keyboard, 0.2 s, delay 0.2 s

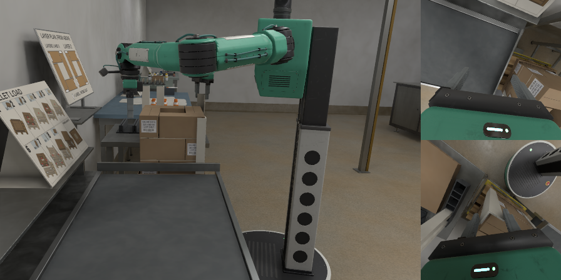R -34 232 1757, -1 100 1, 78 1 -63, 55. L -285 230 1221, -1 100 0, -23 0 97, 99. Base. Camera 1267, 1 26 97, 100 -4 0

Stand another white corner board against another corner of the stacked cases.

R> x6
